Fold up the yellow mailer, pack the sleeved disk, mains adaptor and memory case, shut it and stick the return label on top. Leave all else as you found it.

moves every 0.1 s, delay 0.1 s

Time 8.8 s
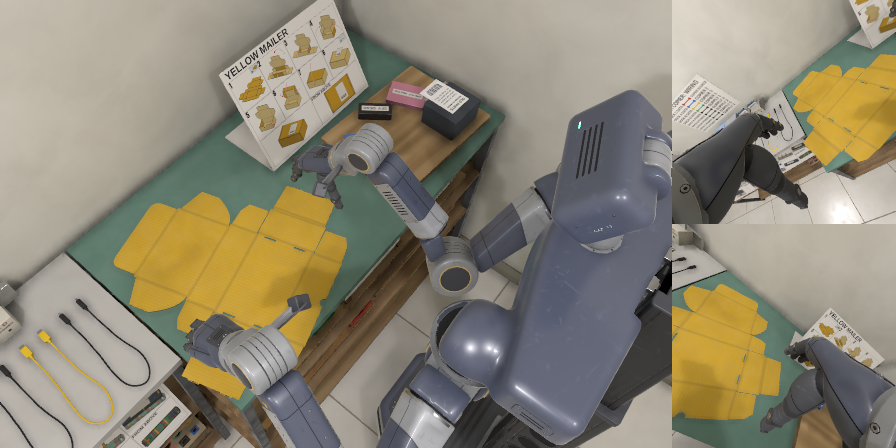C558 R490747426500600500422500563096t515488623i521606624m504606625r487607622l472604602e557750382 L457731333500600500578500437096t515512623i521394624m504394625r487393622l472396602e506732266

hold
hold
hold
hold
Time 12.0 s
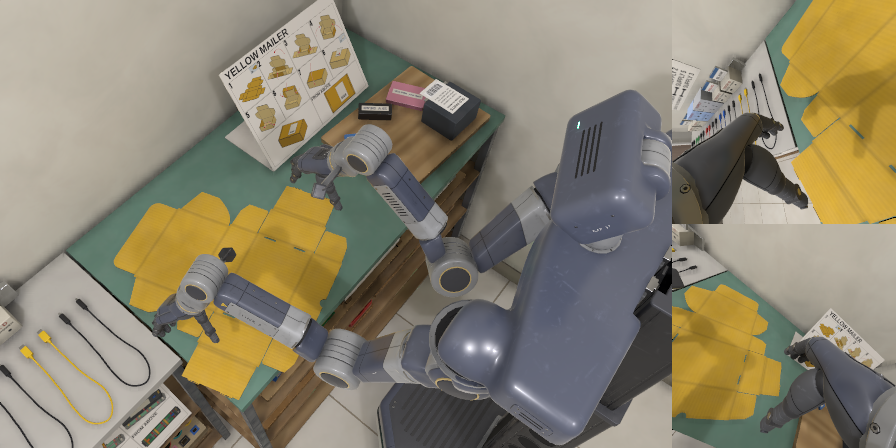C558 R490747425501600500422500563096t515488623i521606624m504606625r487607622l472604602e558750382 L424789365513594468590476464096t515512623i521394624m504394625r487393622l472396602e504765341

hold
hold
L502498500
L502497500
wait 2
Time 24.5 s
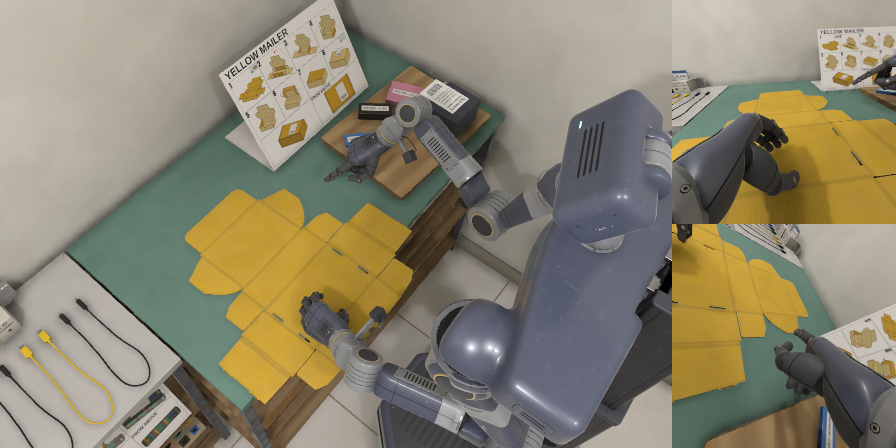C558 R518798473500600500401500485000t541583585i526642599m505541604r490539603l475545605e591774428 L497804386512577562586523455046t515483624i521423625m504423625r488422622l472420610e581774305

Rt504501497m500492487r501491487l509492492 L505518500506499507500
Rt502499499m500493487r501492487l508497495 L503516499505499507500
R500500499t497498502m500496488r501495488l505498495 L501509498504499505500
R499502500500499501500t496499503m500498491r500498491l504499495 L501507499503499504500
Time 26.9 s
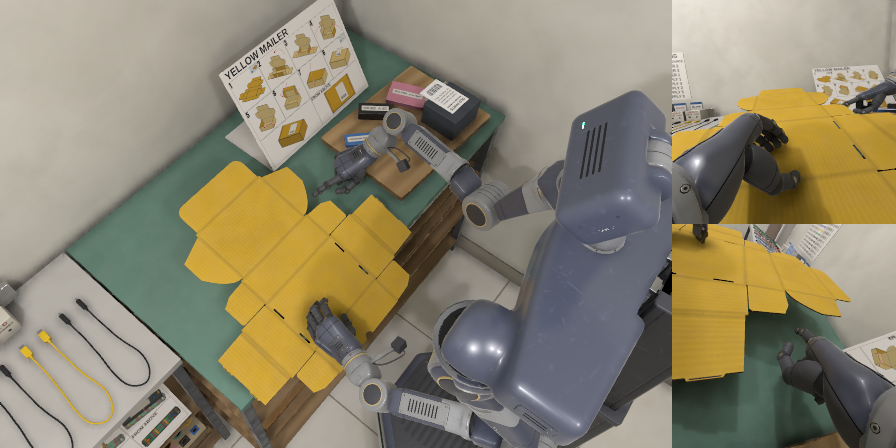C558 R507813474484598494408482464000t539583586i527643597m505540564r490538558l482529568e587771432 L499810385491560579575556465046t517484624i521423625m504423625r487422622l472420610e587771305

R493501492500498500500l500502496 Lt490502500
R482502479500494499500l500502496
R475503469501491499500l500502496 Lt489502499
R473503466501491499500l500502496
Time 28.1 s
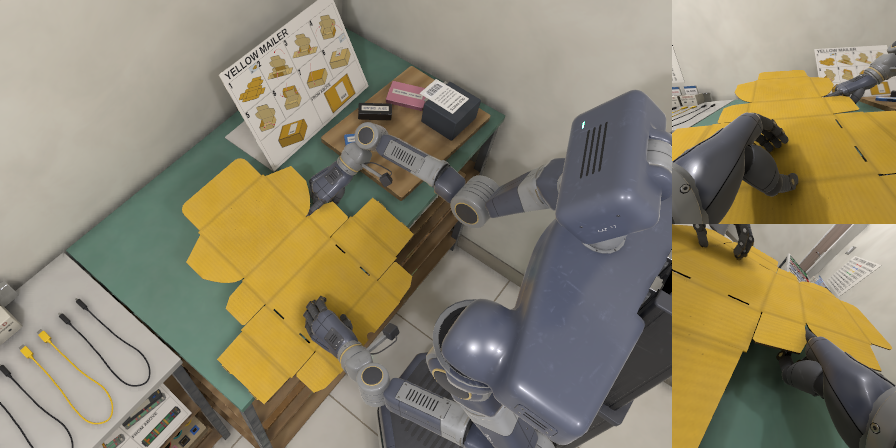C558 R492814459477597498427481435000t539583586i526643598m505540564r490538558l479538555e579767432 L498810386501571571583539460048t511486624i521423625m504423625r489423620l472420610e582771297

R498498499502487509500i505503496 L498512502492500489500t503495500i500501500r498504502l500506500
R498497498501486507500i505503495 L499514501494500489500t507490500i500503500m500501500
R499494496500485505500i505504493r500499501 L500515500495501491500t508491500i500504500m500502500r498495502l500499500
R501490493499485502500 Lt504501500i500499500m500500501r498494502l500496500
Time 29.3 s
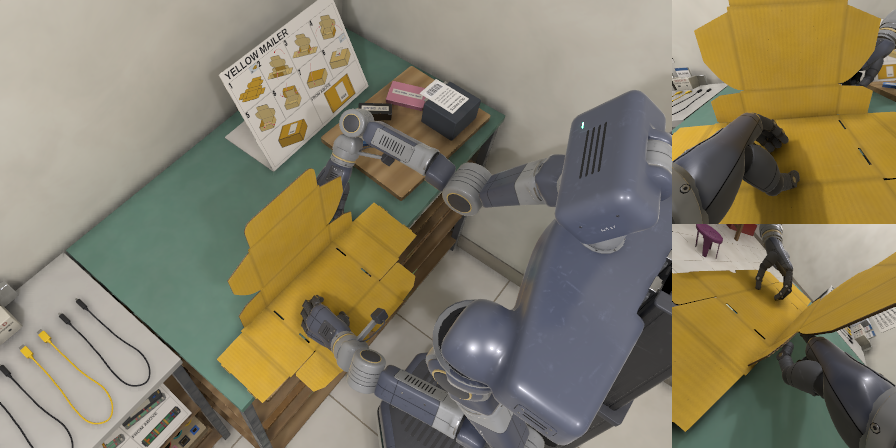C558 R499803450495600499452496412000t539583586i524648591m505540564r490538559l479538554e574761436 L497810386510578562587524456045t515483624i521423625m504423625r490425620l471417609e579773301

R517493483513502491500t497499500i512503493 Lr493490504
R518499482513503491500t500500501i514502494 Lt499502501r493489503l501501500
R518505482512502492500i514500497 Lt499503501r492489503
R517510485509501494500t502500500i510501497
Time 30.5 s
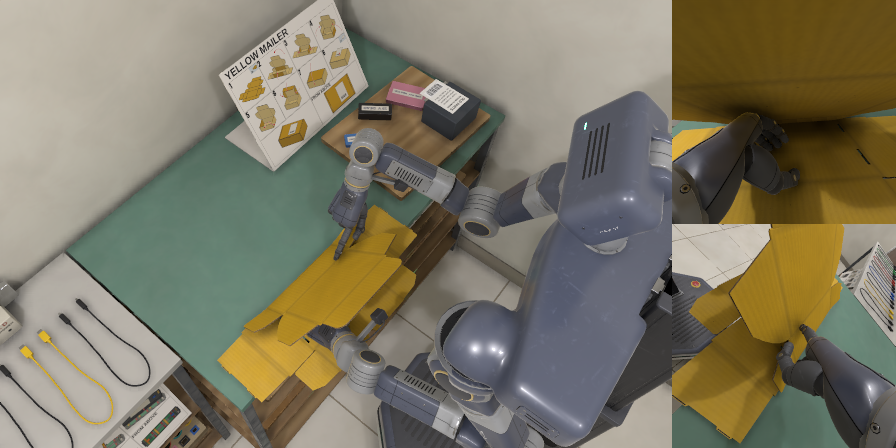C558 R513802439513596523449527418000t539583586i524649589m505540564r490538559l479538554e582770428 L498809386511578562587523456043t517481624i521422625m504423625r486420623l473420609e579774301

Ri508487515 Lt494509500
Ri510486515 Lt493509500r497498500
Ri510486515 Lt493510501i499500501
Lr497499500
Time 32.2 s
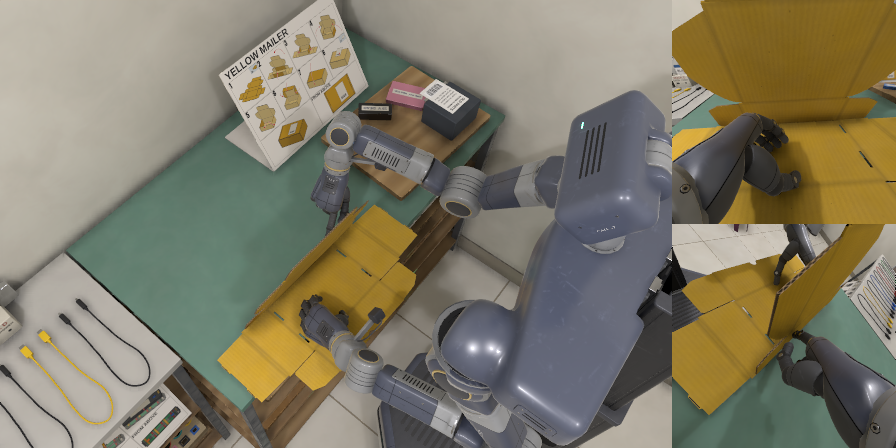C558 R501797448511597523460526412000t539583586i527639602m505540564r490538559l479538554e572760434 L497809387511577562587522457047t517484624i521423625m504423625r487422622l473420609e579774302

R482503513495495503500i503510486 Lr499501500
R484505512496498502500i500505493 Lt485509499
R486506511496499502500i498501498
R488507510496500502500i497497505 Lt485509499
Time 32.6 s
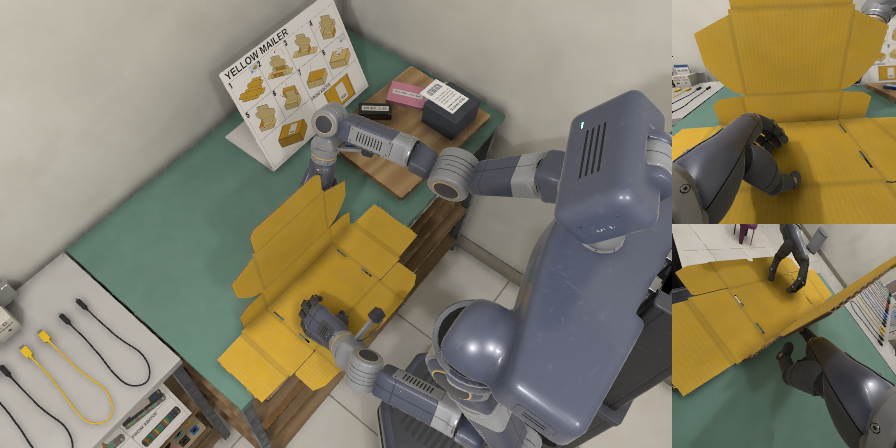C558 R493799454507598516465518408000t539583586i529650588m505540564r490538559l479538554e564750438 L497809387511577562587522457047t517485624i521423625m504423625r487422621l473420609e579774302

R491506507497500502500i498494508
R496503503i499495507 Lt484509499r499501501
Ri499496505 Lt484508499
Ri500499502
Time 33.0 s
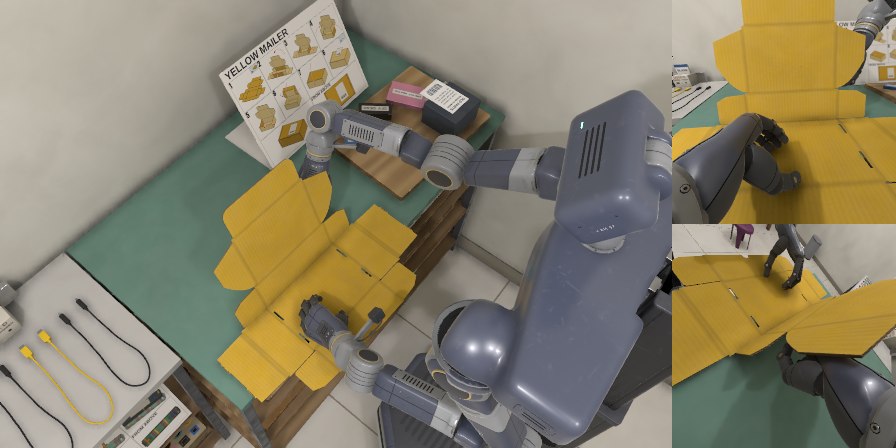C558 R490801456505599513465514407000t539583586i527644596m505540564r490538559l479538554e560742440 L497809387511577562587522457047t517485625i521423625m504423625r487422621l473420609e579774302

Lt483508498
hold
Ri500500499
Ri500501499 Lr499502502
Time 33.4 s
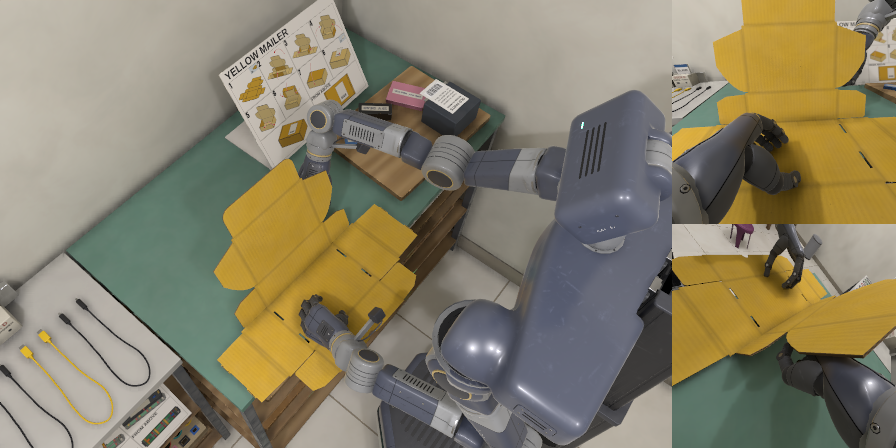C558 R490801456504599513465514407000t539583586i527644597m505540564r490538559l479538554e560742440 L497809387511577562588522457046t516484625i521423625m504423625r487422621l473420609e579774302

Ri500500499
Lt482507498
Ri500499501
R500500499
R502500501500501500500 L504512499t481512497i500495500m500495500r499496501l500495500
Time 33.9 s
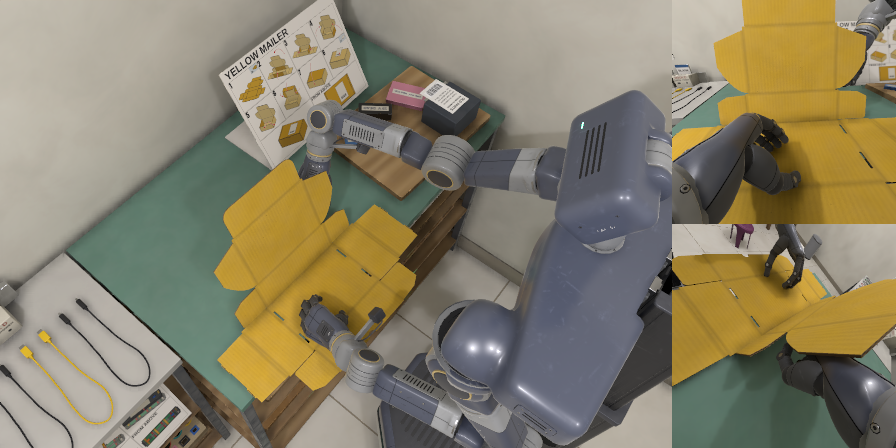C558 R490801456505599513465514407000t539583586i527643597m505540564r490538559l479538554e560742440 L497809387511577563588522457047t516484625i521423625m504423625r487422622l473420609e579774302

R513502512500507500500 L504498499497505499500t481521495i500488500m500488500r499490501l500490500
R526503523501513500500 L504484500495508501500t481523495r500489501
R535501529502515499500 L503479503495513505500t492518496i500493500r500488499
R540497530502514498500 L503481504494517507500t510499502r501495498
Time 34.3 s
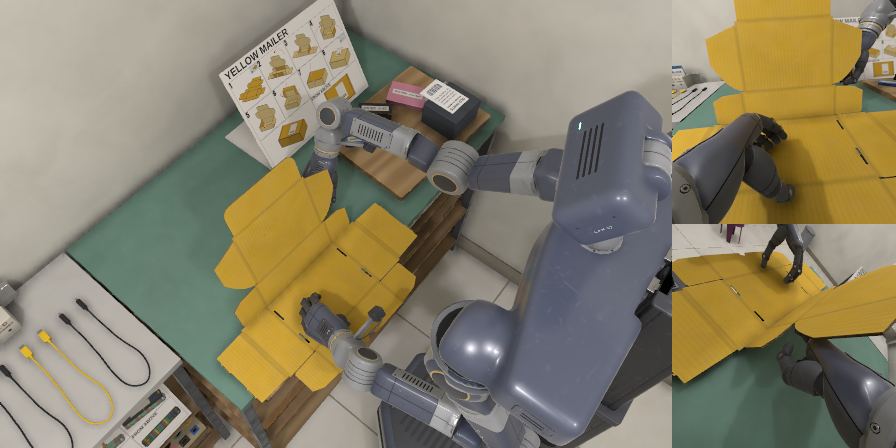C558 R496802461506599513456514411000t539583586i527643597m505540564r490538559l479538554e566750442 L497807386514580559585521452074t500501621i521413625m504413625r487414623l473411609e578775302

R542495530502514498500 L503485503493519508500t515491504r500499499
R541495528503514498500 L502487503492519508500t513490503
R541495516502514499500 L502488503492519508500t507494501r500501500
R541494501501515499500 L502488504493519509500
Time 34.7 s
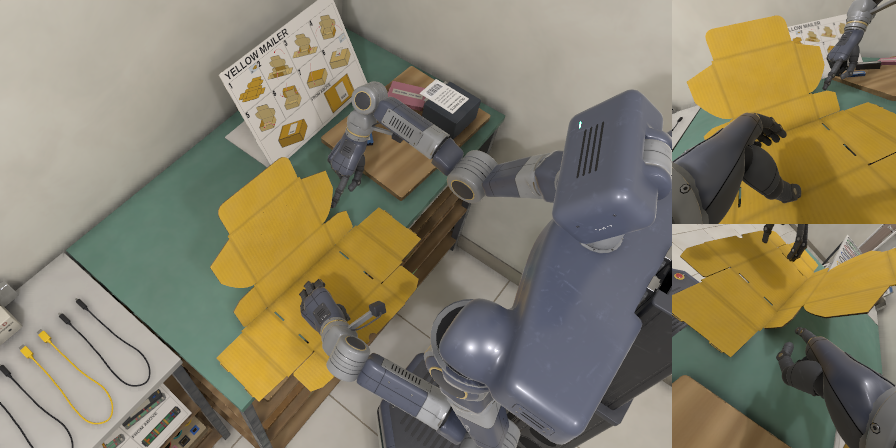C558 R514800474511598515438518424000t539583586i527643597m505540564r490538559l479538554e579760444 L499800388518587545566523429072t512498624i521411625m504411625r487409622l473410609e570778306

R541493484499515500500 L503488503493519509500
R541492472498515502500 L503488503492519508500
R540492467498515502500 L503488503492519508500
R539492465498515502500 L503488503493519508500
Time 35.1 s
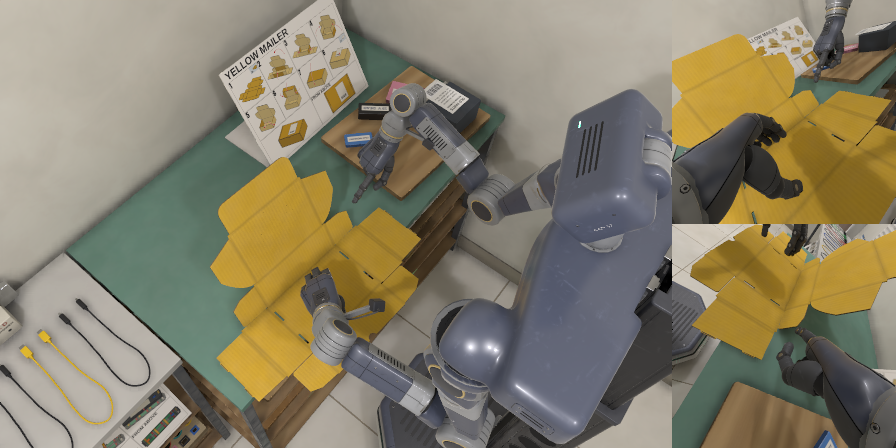C558 R532797469512599511422517440000t539583586i527643597m505540564r490538559l479538554e593772434 L500795389517594530539521410070t515496624i521411625m504411625r487410622l473410609e560782314

R538494463498518502500 L503488504493519508500
R536496461498521502500 L504488504492518508500
R534497460499522502500 L504488503492518508500
R534498458499523502500 L504488503492519508500
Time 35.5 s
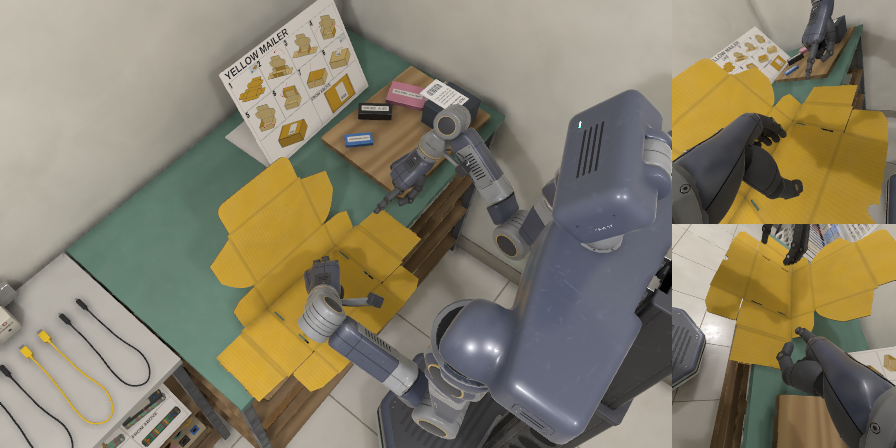C558 R548794453511599505408512463000t539583586i527643597m505540564r490538559l479538554e607781416 L501790390512598514510513401070t515496624i521411625m504411625r487410622l473410609e550783324

R534498458499524502500 L503488503493519509500
R531498461499523502500 L503489503493517508500
R519499476499514501500 L503494502495511504500
hold
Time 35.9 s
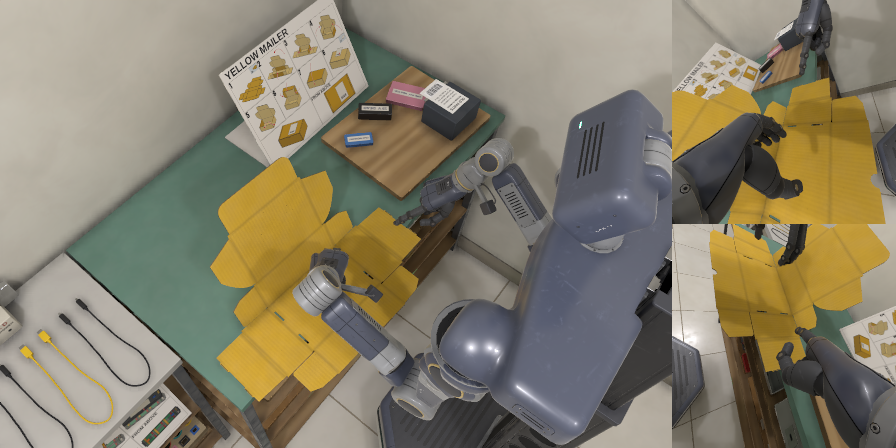C558 R562793435508600501400508498000t539583586i527643597m505540564r490538559l479538554e626781391 L501785391501600501481502402070t515496624i521411625m504411625r487410622l473410609e541782332

R500500500 L500500500500500500500
hold
B499501500
B495507500
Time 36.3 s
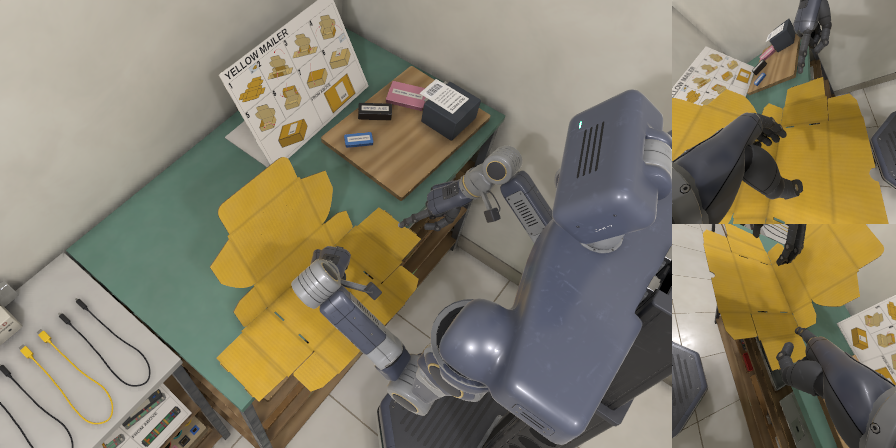C558 R564793434508600500400508502000t539583586i527643597m505540564r490538559l479538554e628780388 L501785391500600500478500403070t515496624i521411625m504411625r487410622l473410609e540781334

L501499499 B487518500
B479530500
B472539500
B468545500
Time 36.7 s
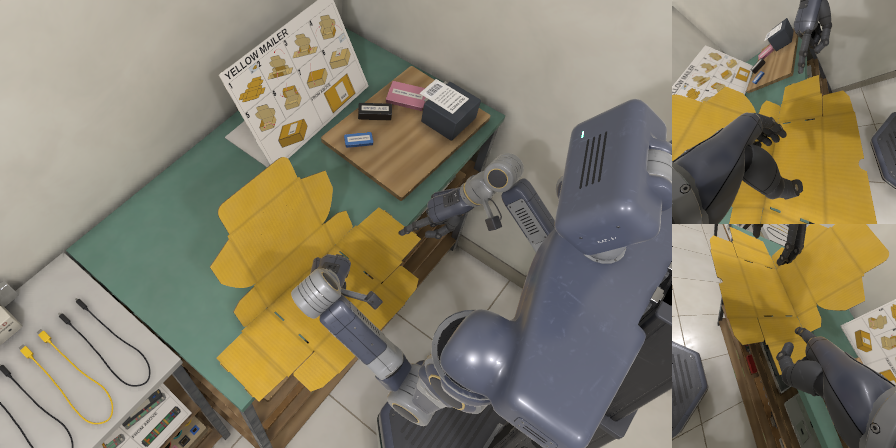C558 R564794426508600499400508501000t539583586i527643597m505540564r490538559l479538554e628780379 L501785384500600499478499403070t515496624i521411625m504411625r487410622l473410609e540781325

B467546500
B470542500
B475534500
B483523500
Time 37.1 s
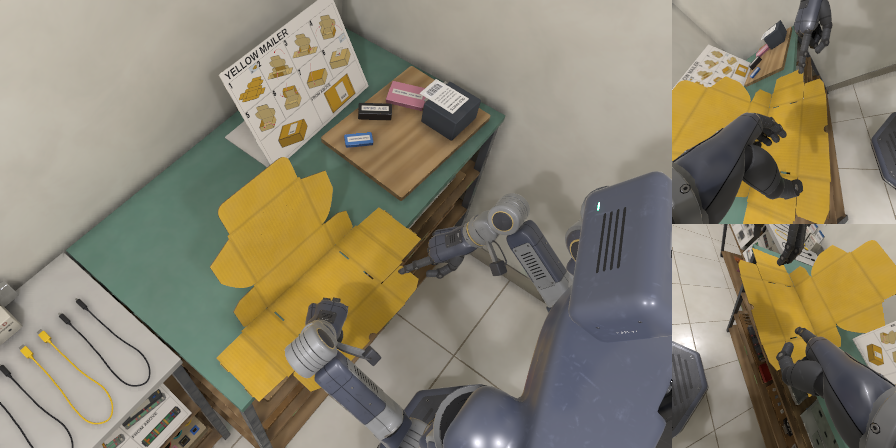C558 R562793400509600500400508501000t539583586i527643597m505540564r490538559l479538554e626780355 L500784358500600500478500402070t515496624i521411625m504411625r487410622l473410609e538781301

B493511500
hold
hold
hold
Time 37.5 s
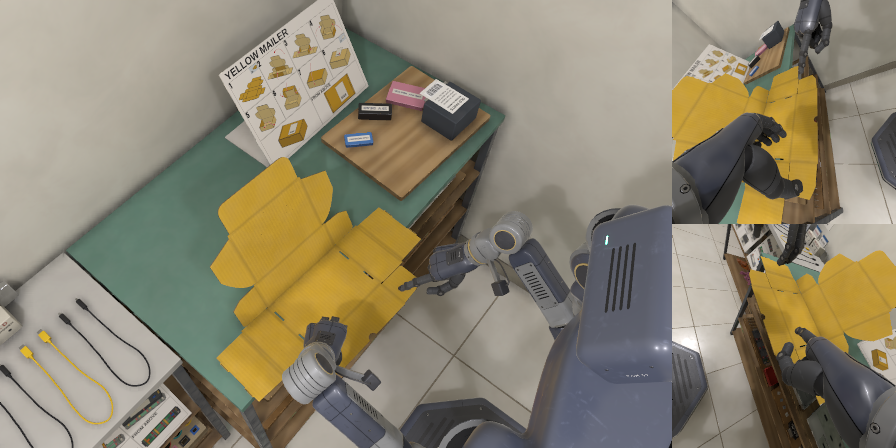C558 R561793393508600500400508501000t539583586i527643597m505540564r490538559l479538554e626780348 L499784350500600500478500402070t515496624i521411625m504411625r487410622l473410609e537781293

hold
hold
hold
hold
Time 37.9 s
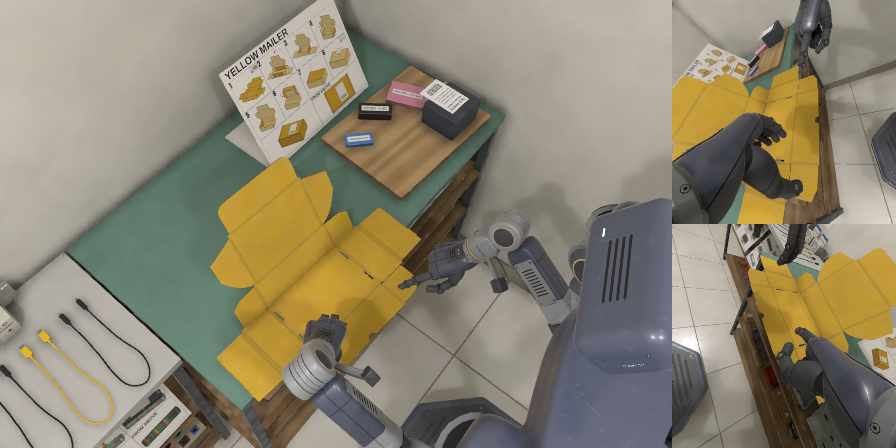C558 R561793393509600500400508501000t539583586i527643597m505540564r490538559l479538554e626780348 L499784351500600500478500402070t515496624i521411625m504411625r487410622l473410609e538781293

hold
R501510492500502502500 L494507520500507501500
R501519483500503504500 L488514539501514502500
R501523479500504504500 L486516547501516502500
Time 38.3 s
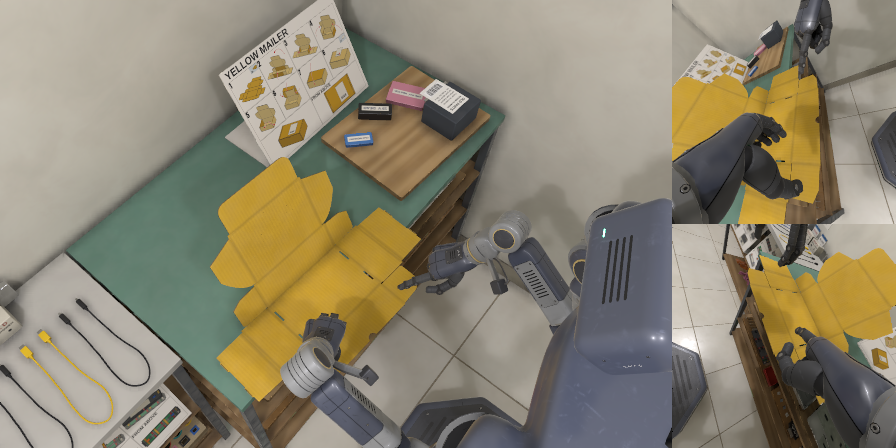C558 R561795392507600500400507503000t539583586i527643597m505540564r490538559l479538554e628779345 L498786354500600500474500403070t515496624i521411625m504411625r487410622l473410609e536781295

R501523480501504504500 L486516547502516503500
R502523481501504504500 L486517547502516503500
R501523481501504504500 L487517546502516503500
R500523482500504504500 L487517543501515502500
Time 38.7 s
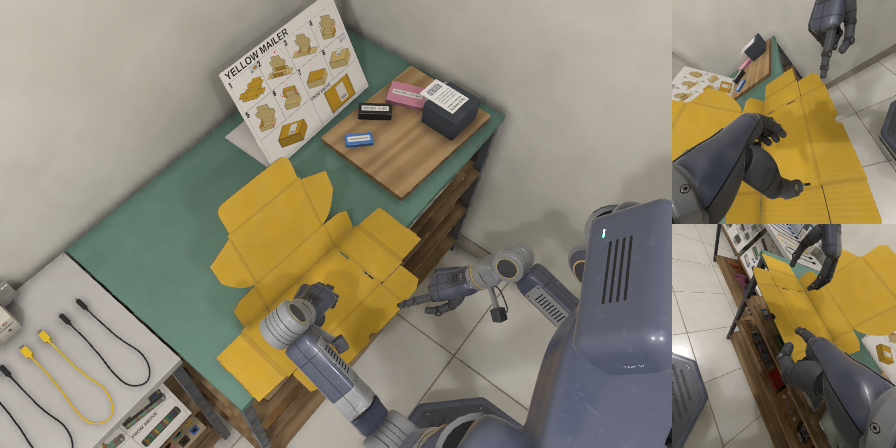C558 R561805384502600500400502508000t539583586i527643597m505540564r490538559l479538554e640771332 L491793375497600502451500413070t515496624i521411625m504411625r487410622l473410609e526775306

R500523484500504504500 L488519538501513502500
R498524487501503504500 L491522526502509502500
R497525492501502503500 L495525514502505502500
R496524495500502502500 L497526507
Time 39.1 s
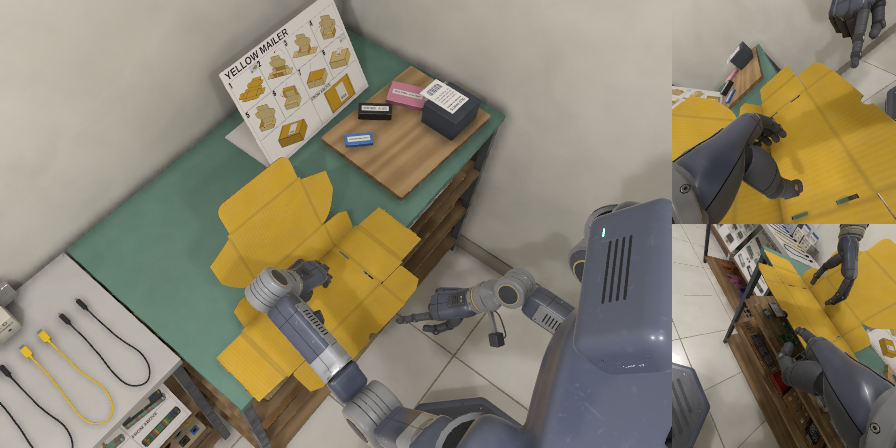C558 R560816377496600501401496514000t539583586i527643597m505540564r490538559l479538554e647763325 L486802391495600503436499423070t515496624i521411625m504411625r487410622l473410609e518767317

R494522498500502502500 L498525503
R490514503 L498520501
R488503507500501500500 L499514500
R486486511500501498500e482513506 L499514499
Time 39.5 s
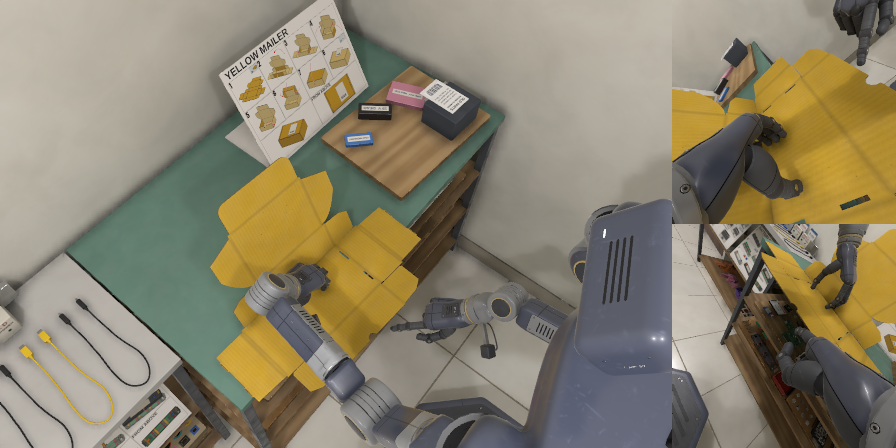C558 R557825376494600501402494516000t539583586i527643597m505540564r490538559l479538554e646765327 L485811394495600505434501425070t515496624i522411625m504411625r487410622l473410609e517767317

R485472513500500496500 L499514499
R482462515499500496500i499501499
R478458516499501497500i497506493 L500514498498500500500t500499501
R471463519500501497500i495509489
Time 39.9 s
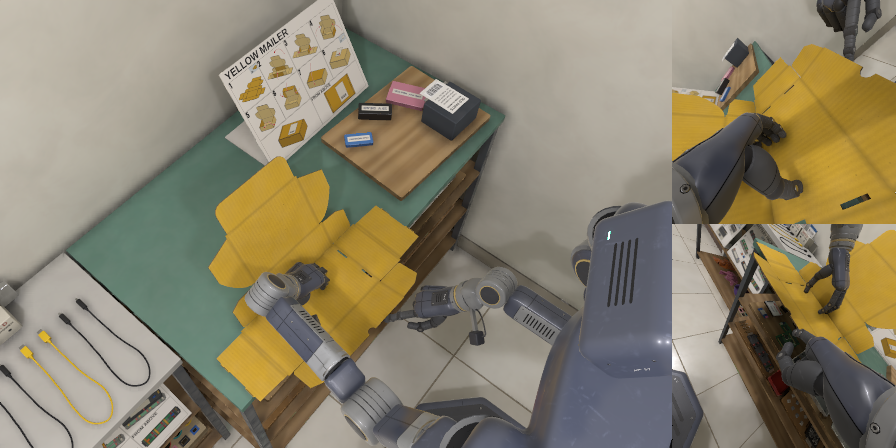C558 R552815381499600500401499516000t539583586i528638603m505540564r490538559l479538554e638771332 L485811394494600506435501424070t515496624i520411625m504411625r487410622l473410609e517766318

R465472521499501496500i493509489 Li501499501
R463481520498501493500i494509488
R466488519497500489500i497511485 Li501498501
R471493518497500486500i501510486 Li502498500
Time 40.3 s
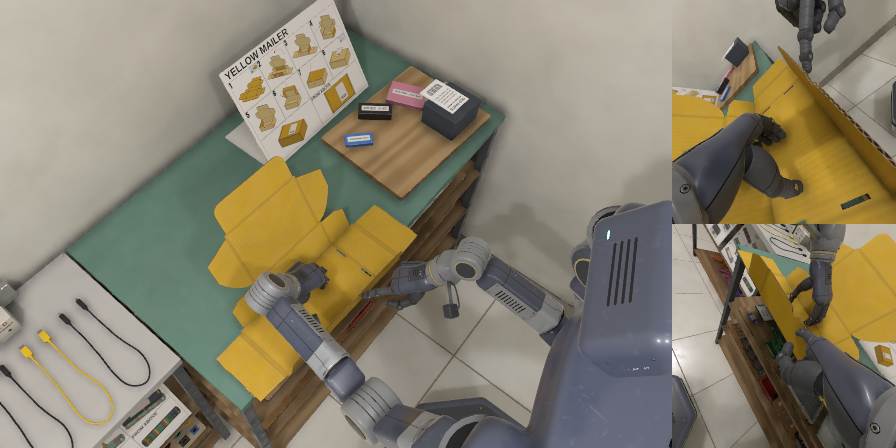C558 R539803389506600499402506517000t539583586i523642598m505540564r490538559l479538554e623782354 L485811395494600506435501424070t515496625i520412625m504411625r487410622l473410609e517766318

R476497517498501485500i505506491 Lt501499500i502498500
R482502514498501487500i508499501 Ll500498500
R487507510498501491500i508493510 Lt500495500i501502500m500501500
R492511505 Lt500492500i500503500m500502500
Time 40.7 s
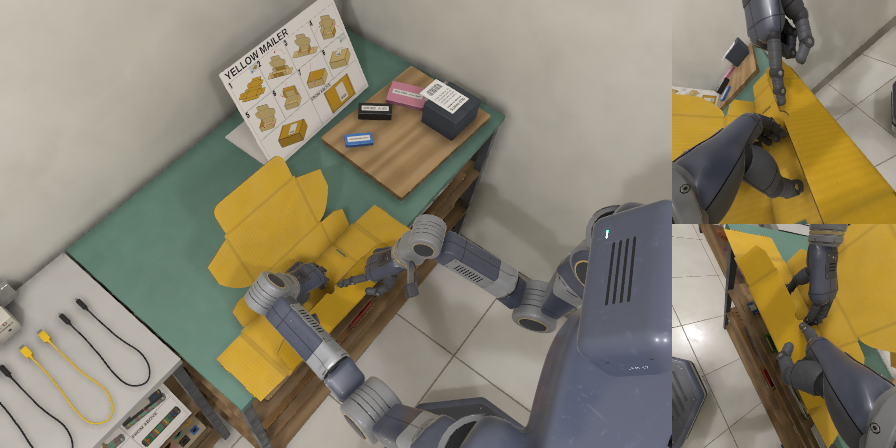C558 R530802396526596496405527516000t539583586i528651586m505540564r490538559l479538554e606781377 L484811395494600506435501424070t516496625i521411625m504411625r487410622l473410609e517766318

R497514501i500491512 Lt500494500m500501500
R499513500499500496500i494488515 Lt500495500i501502500
Ri489488514 Lt501496500
Ri485488514 Li502501500m500499500
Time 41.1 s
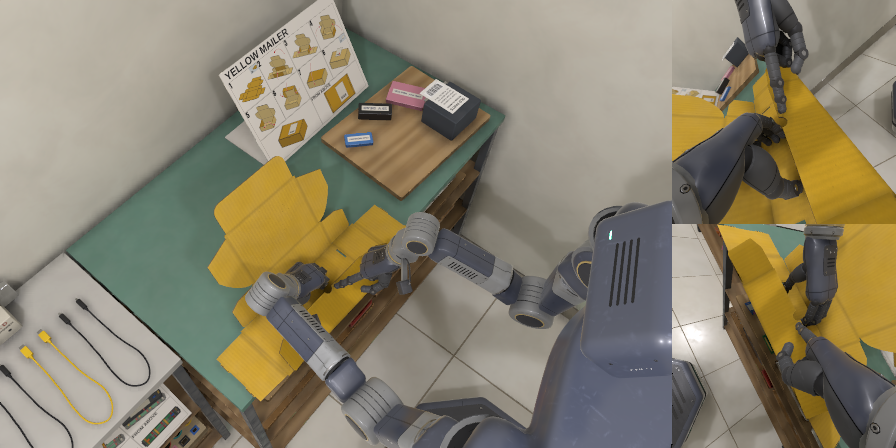C558 R528803397525597495405525517000t539583586i532648590m505540564r490538559l479538554e605781377 L485811394494600506435501424070t514496624i519411625m504412625r487410622l473409608e517766318

Ri485488513 Lt501497501i501501501
Ri486487513
Ri487487513 Lt501499501
R502512503 Lt501499500
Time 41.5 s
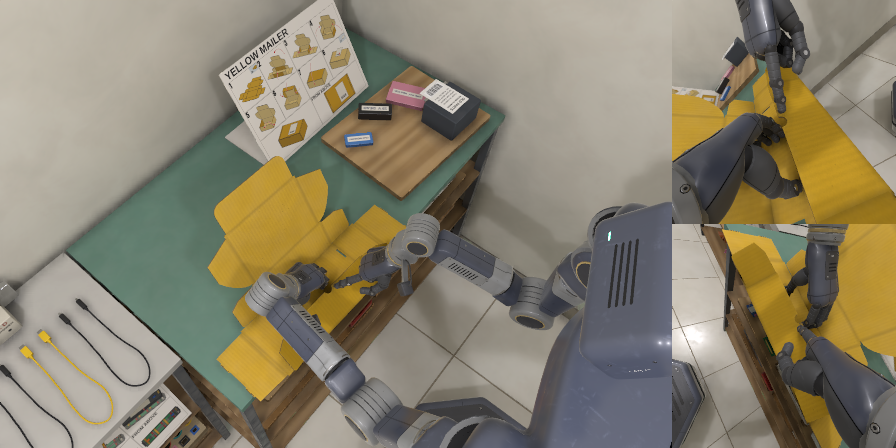C558 R527803396524597496404524514000t539583586i526647592m505540564r490538559l479538554e605781377 L484811394494600506435500424069t514495624i519410625m504411625r487410622l473409608e517766318

R503514502i491487514 Li502501500
R504515502i493487514
R505515502i497487514
R505514501i500487515
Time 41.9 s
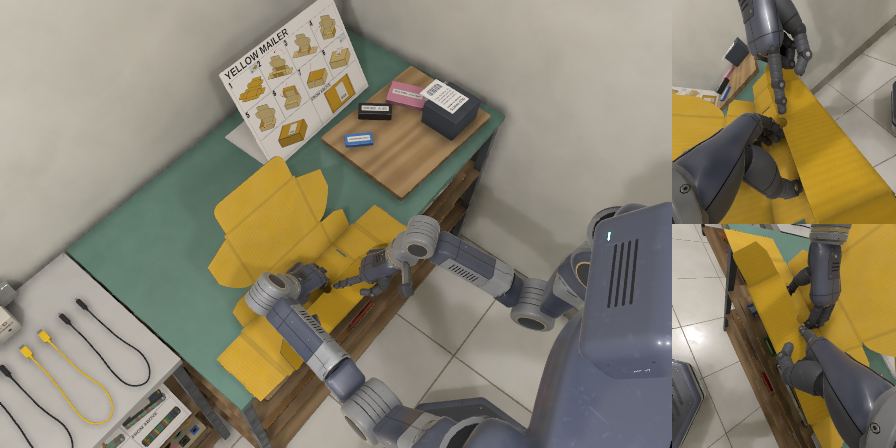C558 R527804396523597496404524514000t539583586i524649590m505540564r490538559l479538554e606781376 L484811394494600506435501424070t514496624i520411625m504411625r487410622l473409608e517766318

R504512501i503487515
Ri505487515
Ri505487515
hold
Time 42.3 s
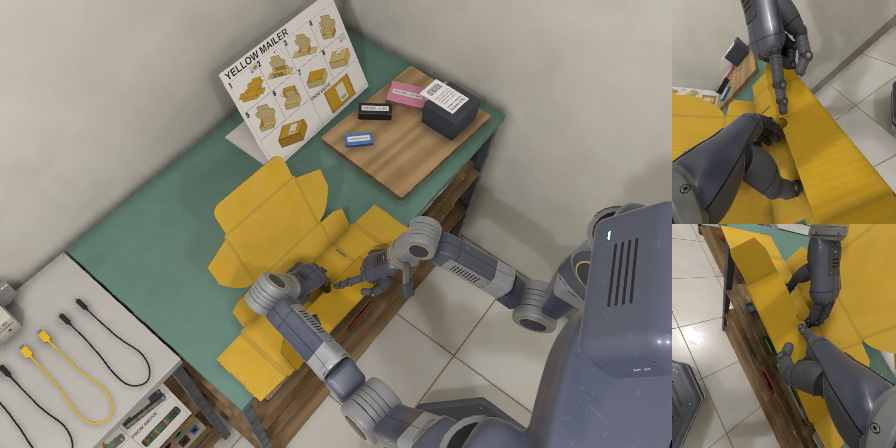C558 R528805397523597496404523516000t539583586i528649589m505540564r490538559l479538554e607782375 L484811395494600506435501424070t514496624i520411625m504411625r487410622l473409608e517766318

Ri499488515
Ri494488514
Ri490488514
Ri486492510
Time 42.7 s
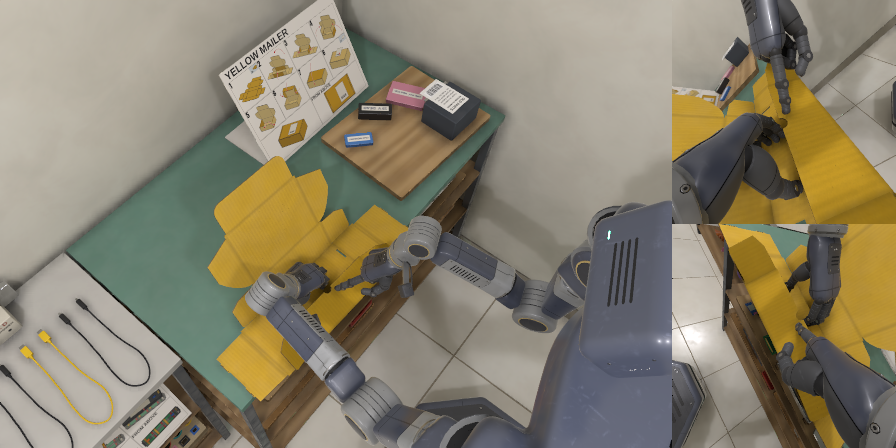C558 R528805396523597496404524516000t539583586i532647592m505540564r490538559l479538554e607782375 L485811395494600506435501424070t514496624i520411625m504411625r487410622l473409608e517766318

Ri486497504
Ri486500499
Ri487502495
Ri489503494
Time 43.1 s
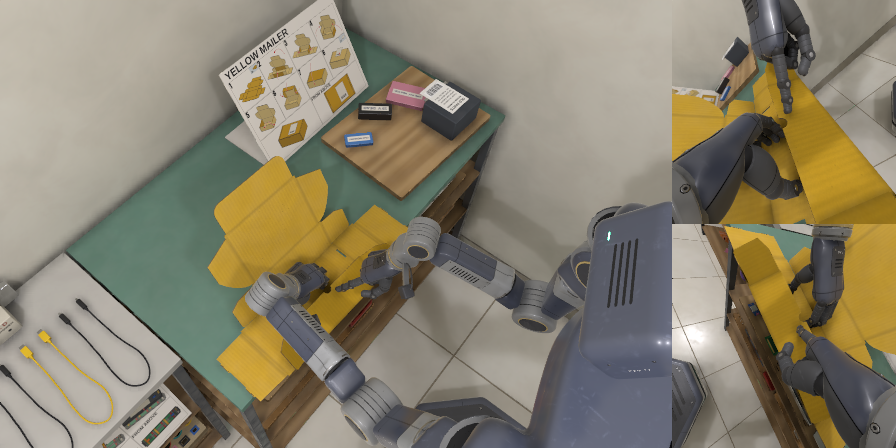C558 R528805395524597496404524514000t539583586i526648592m505540564r490538559l479538554e607782375 L484811394494600506435500424070t514496624i520411625m504411625r487410622l473409608e517766318

Ri491504493
Ri494503494
Ri496501497
Ri498499502
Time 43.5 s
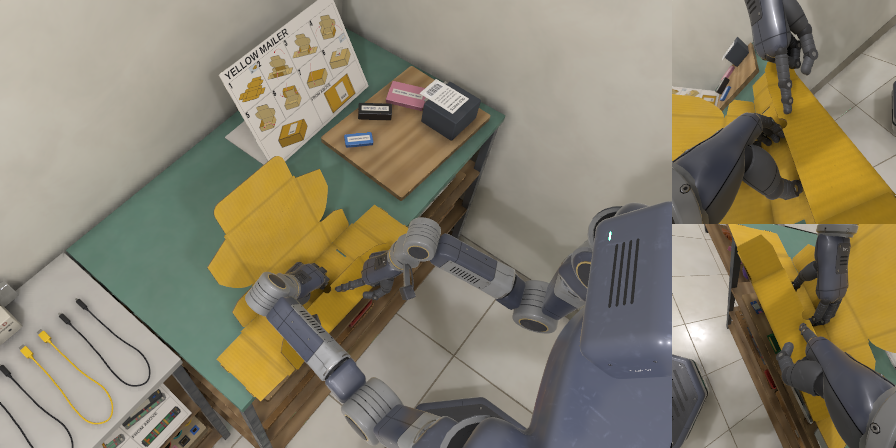C558 R529806395526597496404526514000t539583586i525651586m505540564r490538559l479538554e607782375 L485811394494600506435501424070t514496624i520411625m504411625r487410622l473409608e517766318

Ri499497504
Ri499496507
Ri498491512
Ri496488515
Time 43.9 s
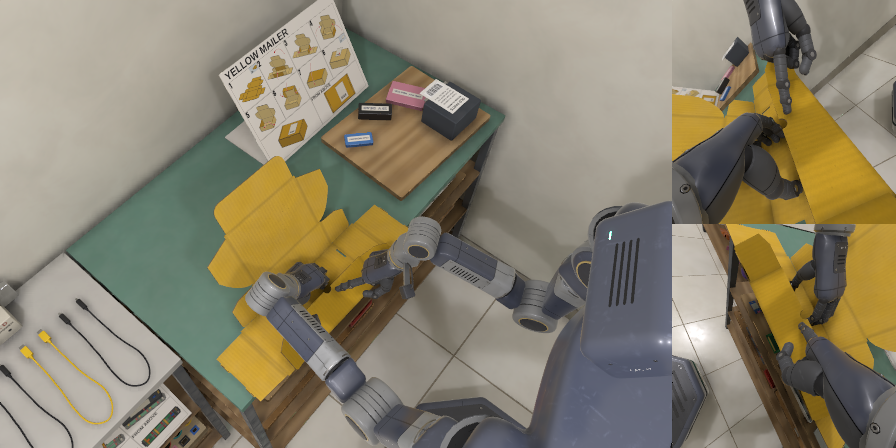C558 R529806396525597496404525515000t539583586i529651587m505540564r490538559l479538554e607781375 L485811394494600506435501424070t514496624i520411625m504411625r487410622l473409608e517766318

Ri495488515
Ri493488514
Ri491488514
Ri489488514
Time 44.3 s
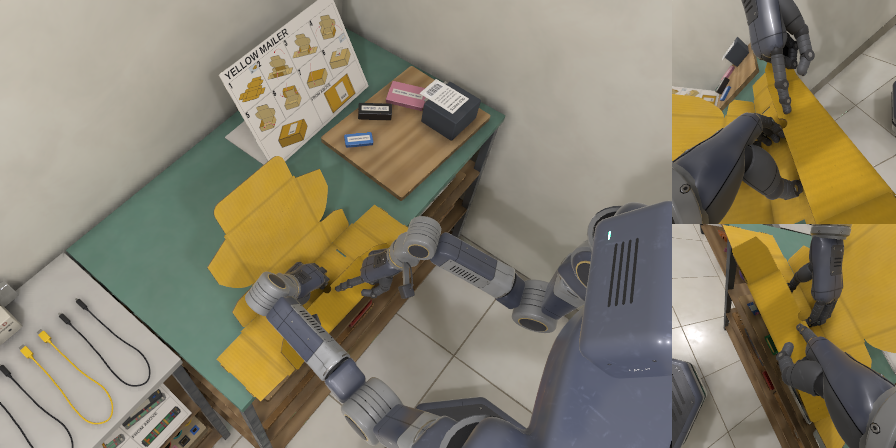C558 R528805396524597496404524515000t539583586i529648591m505540564r490538559l479538554e607781376 L484811394494600506435501424070t514496624i520411625m504411625r487410622l473409608e517766318

Ri488487514
Ri488487514
Ri489488513
Ri490488513
Ri491488513
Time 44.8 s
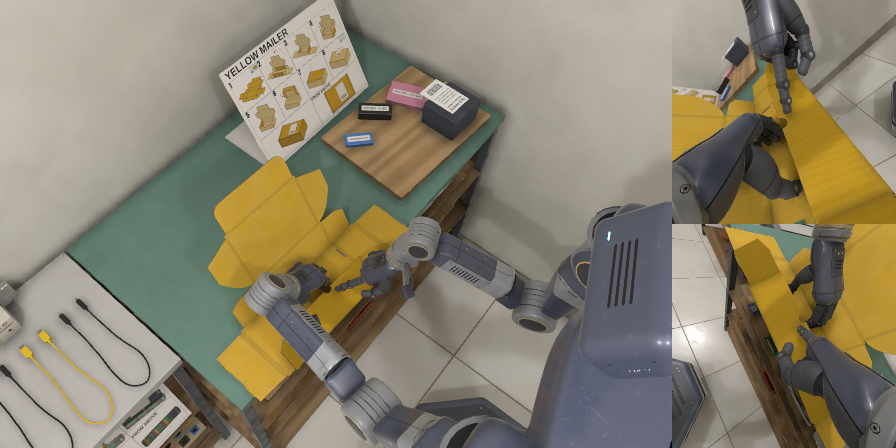C558 R528805395524597496404524514000t539583586i526647592m505540564r490538559l479538554e607781375 L484811394494600506435500424070t514496624i520411625m504411625r487410622l473409608e517766318

Ri493489512
Ri494490511
Ri495491510
Ri496490511
Ri496489513
Ri496487514
hold
Ri494488513
Ri493487514
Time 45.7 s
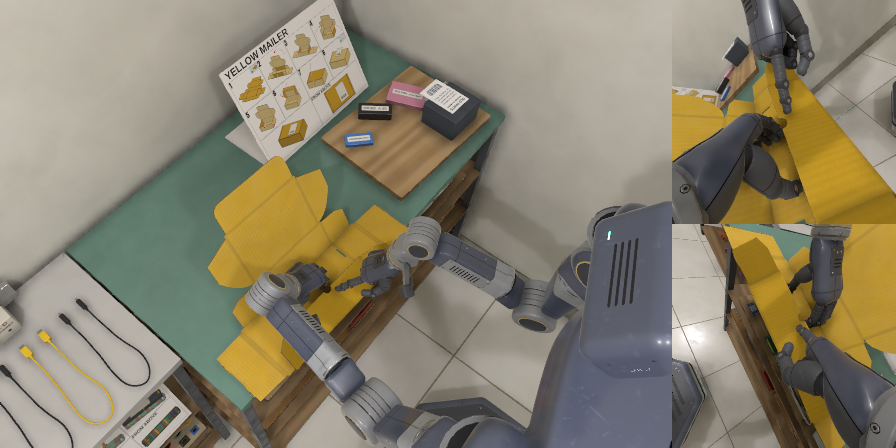C558 R528805396523597496404524515000t539583586i528647592m505540564r490538559l479538554e607781376 L484811394494600506435500424070t514496624i520411625m504411625r487410622l473409608e517766318

Ri492487514
Ri491487514
Ri490487514
Ri489487513
hold
R503509503
R503503505499502492500
R503496506i492487513
R503491505499501493500i493486513
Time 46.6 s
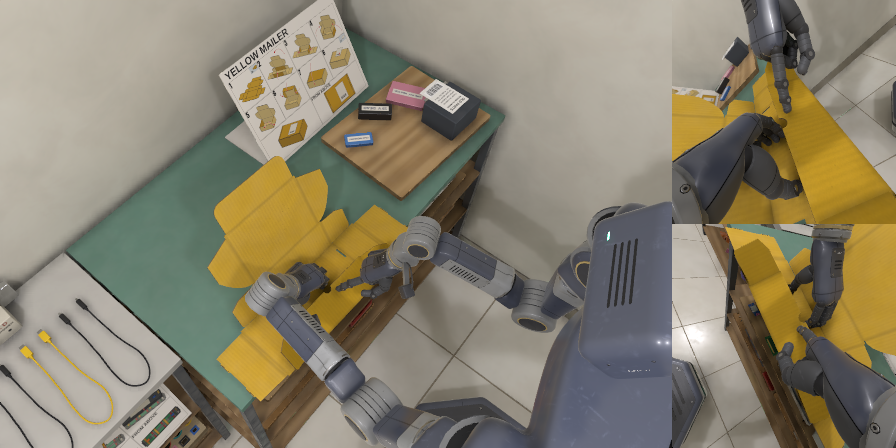C558 R528804396524597496404525514000t539583586i525645595m505540564r490538559l479538554e606781376 L484811394494600506435500424070t514496624i520411625m504411625r487410622l473409608e517766318

R505488502i497491508
R510488495500501498500i502500500
R515489488501501502500i508511490
R518495485501501504500i512513487
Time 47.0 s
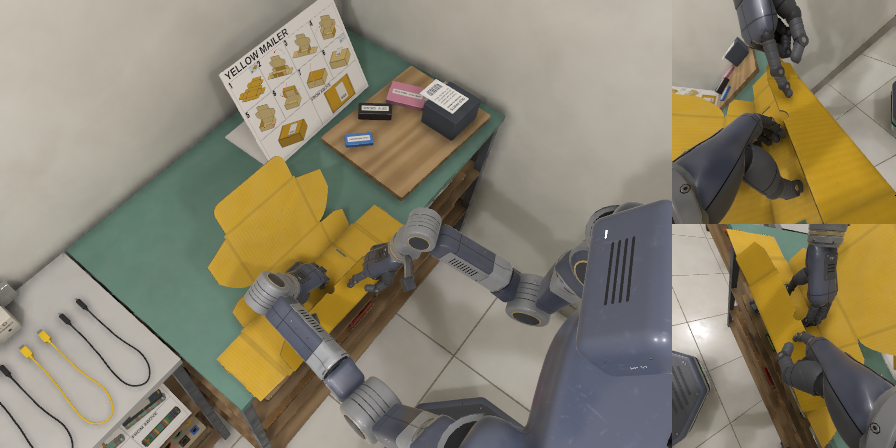C558 R531799396527596496405528514000t539583586i522633607m505540564r490538559l479538554e605781378 L484811395494600506435501424070t515496624i521411625m504411625r487410622l473409608e517766318

R518500486501500505500i512511486
R515502487500500504500i507506490
R512503489500500503500i498503496
R511505491501500503500i493498503
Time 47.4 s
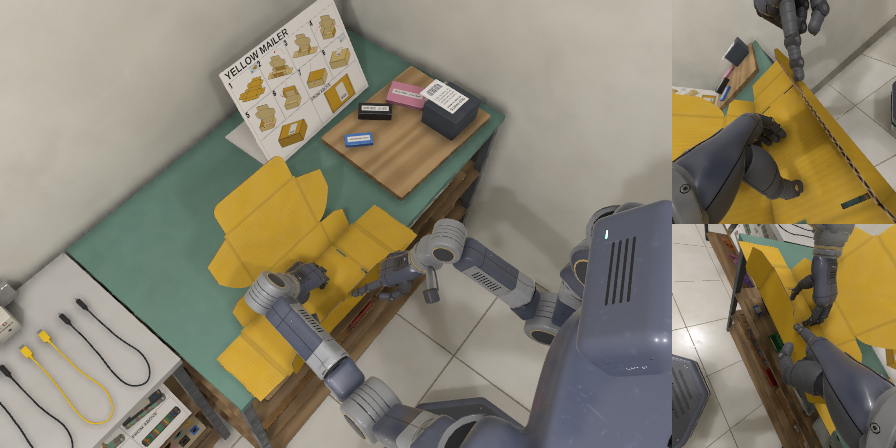C558 R538798390520598497403521514000t539583586i536647591m505540564r490538559l479538554e614783367 L484811395494600506435501424070t515496624i520411625m504411625r487410622l473409608e517766318

R510507492501500504500i492496506
R509507492500500503500i495496505
R508506492500500503500i498498503
R505504495
